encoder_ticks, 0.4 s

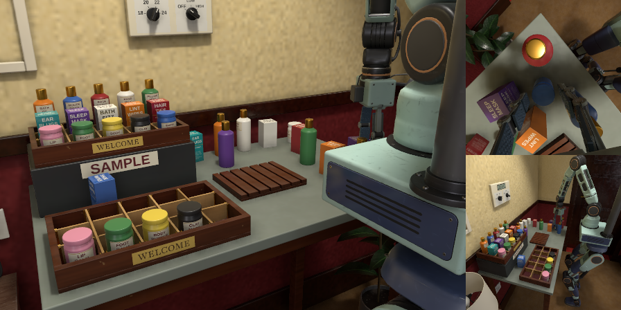R joints 11 27 -24 132 25 25 63, 327 -187 874, 0 0 -100, -89 46 0, 62. Torso joints 377. Base. Camera -311 536 1192, 83 -45 -33, -48 -88 -2
2170,2355,1780,3551,2328,2332,2760,62,377,0,0,2048

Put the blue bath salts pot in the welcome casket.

2175,2361,1785,3551,2334,2326,2756,41,377,0,0,2048
